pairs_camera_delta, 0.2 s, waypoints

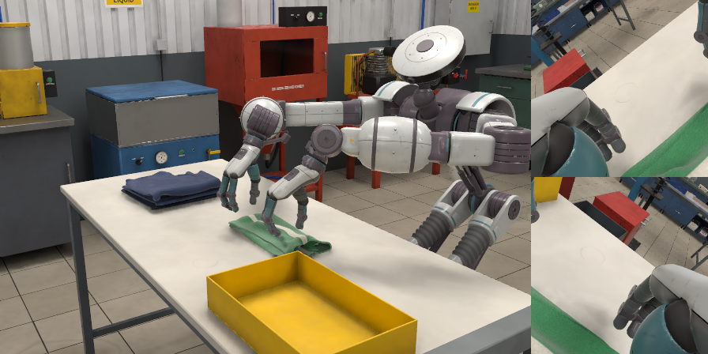R -67 75 1743, 6 95 30, -75 24 -61, 52, tips 21 22 153, 30 94 154, 6 94 154. L 57 129 1561, 5 95 32, 92 -17 36, 52, tips 21 -22 153, 30 -94 155, 6 -94 154. Base. Camera 658, -1 -96 -29

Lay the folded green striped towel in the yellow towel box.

R: position x=-2 y=+3 z=-5 rotation rx=+1.2 ry=+6.1 rz=+2.1 grip=+1 index index_x=+0 index_y=+0 index_z=+0 middle middle_x=+0 middle_y=+0 middle_z=+0 | L: position x=-4 y=+1 z=+0 rotation rx=-0.8 ry=-5.5 rz=-2.4 grip=+1 thumb thumb_x=+0 thumb_y=-1 thumb_z=+0 index index_x=+0 index_y=+0 index_z=+0 middle middle_x=+0 middle_y=+0 middle_z=+0 | base forward=+0 left=+0 turn_left=+0.0
